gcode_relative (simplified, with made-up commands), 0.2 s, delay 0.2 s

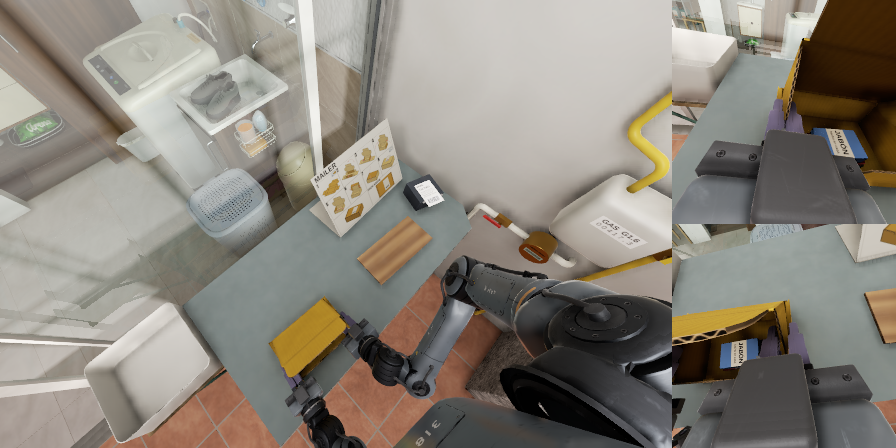R 283 -116 1011, 82 7 -57, 9 -100 2, 16. L 279 98 980, 98 4 -20, 3 -100 -2, 6. Base. Camera 210 -38 1894, 36 -27 -89, -61 -79 0

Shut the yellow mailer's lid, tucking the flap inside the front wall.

T1 G91 G1 X-21.4 Y-7.4 Z21.8 A-2.7 B0.9 C3.2 S19.1
T2 G91 G1 X0.0 Y0.0 Z0.0 A0.0 B0.0 C0.0 S0.2
